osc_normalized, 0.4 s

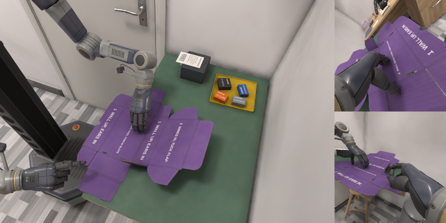R 390 -222 874, 34 62 -71, 85 12 52, 0, tips 33 78 95, 29 110 121, 6 40 64, -10 37 59, -22 38 54. L 512 69 835, 14 -1 -99, -4 100 -2, 95, tips 14 9 124, 21 -101 126, 5 -100 125, -12 -102 122, -28 -100 105. Base. Camera 778 -391 1605, -19 56 -81, 94 35 2

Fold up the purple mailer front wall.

[-0.057, -0.015, -0.032, -0.125, -0.241, 0.138, 1.00, 0.000, 0.000, 0.000, 0.000, 0.000, 0.000, 0.000, 0.000, 0.000, 0.000, 0.000, 0.000, 0.000, 0.000, 0.000, 0.000, 0.000, 0.000, 0.000, 0.000, 0.000, -0.92, 0.001, 0.006, 0.001, 0.000, 0.000, 0.000, 0.000, 0.000, 0.000, 0.000, 0.000, 0.000, 0.000, 0.000, 0.000, 0.000, 0.000, 0.000]
